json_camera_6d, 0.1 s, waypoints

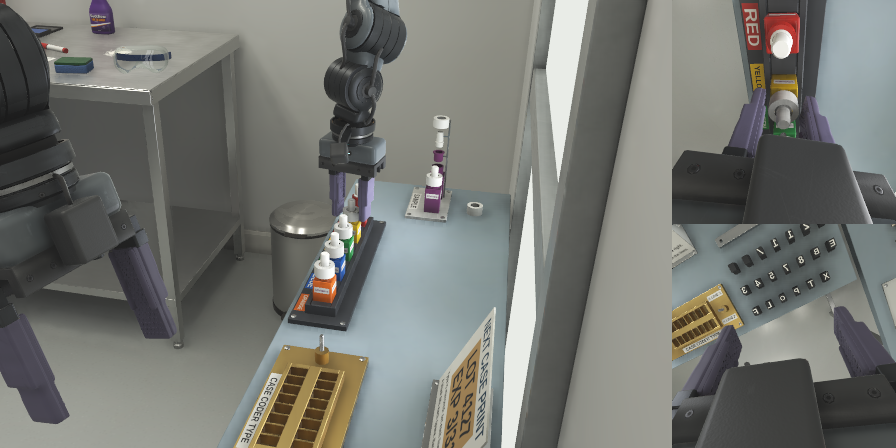R -162 95 498, 29 91 28, -49 39 -78, 94. L 25 -24 1153, 0 89 46, 91 20 -37, 36. Base. Camera 586, 1 -89 -46
{"right": {"position": [-0.162, 0.095, 0.498], "rotation": [0.822, -0.088, -0.562, -0.489, 0.395, -0.778], "gripper": 0.094}, "left": {"position": [0.025, -0.024, 1.153], "rotation": [0.416, -0.418, 0.807, 0.909, 0.195, -0.368], "gripper": 0.036}, "base": [0.000, 0.000, 0.000]}

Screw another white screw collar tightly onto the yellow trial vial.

{"right": {"position": [-0.163, 0.095, 0.498], "rotation": [0.822, -0.088, -0.562, -0.489, 0.395, -0.778], "gripper": 0.094}, "left": {"position": [0.025, -0.023, 1.152], "rotation": [0.418, -0.418, 0.806, 0.908, 0.195, -0.370], "gripper": 0.036}, "base": [0.000, 0.000, 0.000]}
